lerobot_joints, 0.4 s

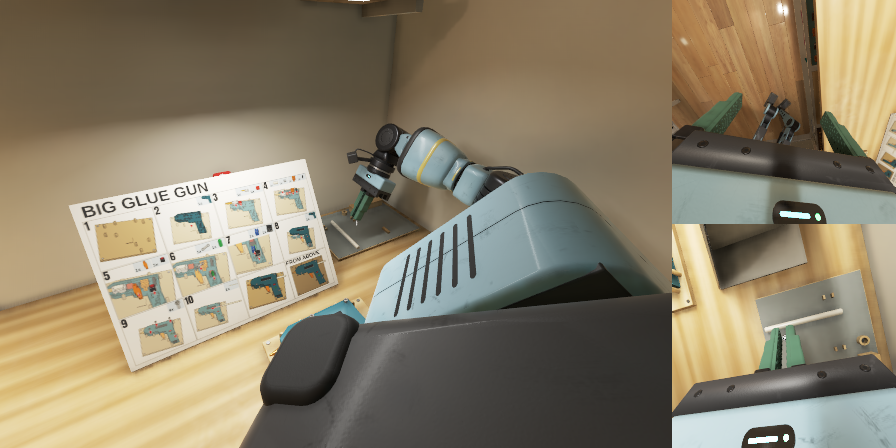R joints -21 74 65 69 105 -92 -81, 328 -710 95, 32 34 -88, 74 -68 1, 8. L joints 130 49 -68 108 -74 115 -92, 455 252 281, 0 0 -100, 41 -91 0, 110. Torso joints 350. Base. Head -70 34. Camera 163 -84 490, 28 -78 -55, -94 -34 0
{"right_j1.pos": -21.5, "right_j2.pos": 73.8, "right_j3.pos": 64.5, "right_j4.pos": 69.1, "right_j5.pos": 104.6, "right_j6.pos": -92.1, "right_j7.pos": -81.0, "right_grip.pos": 7, "left_j1.pos": 130.3, "left_j2.pos": 49.2, "left_j3.pos": -68.1, "left_j4.pos": 107.9, "left_j5.pos": -73.9, "left_j6.pos": 115.0, "left_j7.pos": -92.3, "left_grip.pos": 100, "t1.pos": 349.9, "forward.pos": 0.0, "left.pos": 0.0, "turn_left.pos": 0.0, "pan.pos": -70.3, "tilt.pos": 33.5}

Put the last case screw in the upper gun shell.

{"right_j1.pos": -21.4, "right_j2.pos": 73.9, "right_j3.pos": 64.4, "right_j4.pos": 68.9, "right_j5.pos": 104.7, "right_j6.pos": -92.0, "right_j7.pos": -81.1, "right_grip.pos": 5, "left_j1.pos": 130.3, "left_j2.pos": 49.1, "left_j3.pos": -68.1, "left_j4.pos": 107.9, "left_j5.pos": -73.9, "left_j6.pos": 115.0, "left_j7.pos": -92.2, "left_grip.pos": 100, "t1.pos": 349.9, "forward.pos": 29.6, "left.pos": 55.9, "turn_left.pos": -6.1, "pan.pos": -70.2, "tilt.pos": 33.5}
